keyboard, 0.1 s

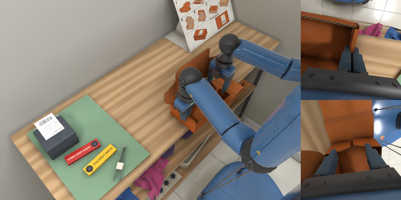R 281 818 745, -1 100 0, 69 1 -73, 67. L 127 833 590, 1 100 2, -73 2 -68, 8. Base. Camera 890, -1 78 63, 100 1 0

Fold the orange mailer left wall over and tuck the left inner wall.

L> f1 k3 j3 x4
